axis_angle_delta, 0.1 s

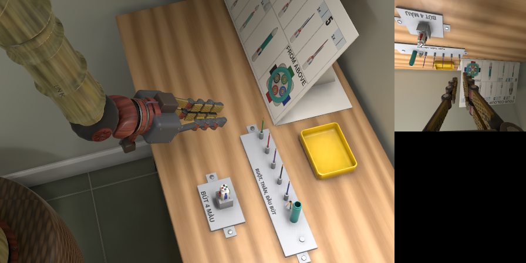R 441 325 176, 71 39 -58, -48 88 1, 15. Base. Camera 453 -320 1127, -4 54 -84, 100 2 -3

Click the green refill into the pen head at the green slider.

position: 0.3 0.4 -0.6; rotation: 0.08 -0.24 -0.97 3.6
base: 0.0 0.0 0.0
